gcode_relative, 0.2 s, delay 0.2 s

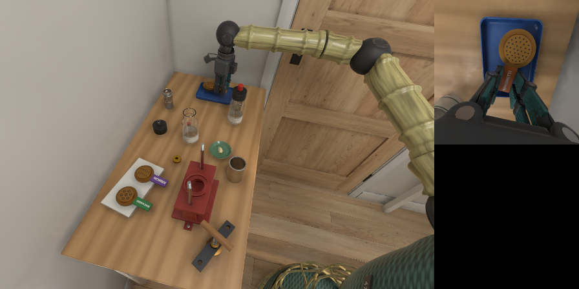R 845 -469 47, 1 1 -100, 8 -100 -1, 24. Camera 489 228 628, 28 -56 -78, -85 -52 7

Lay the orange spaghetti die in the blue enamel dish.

G91 G1 X0.1 Y-0.2 Z-6.6 A0.0 B0.0 C0.0 S0.0
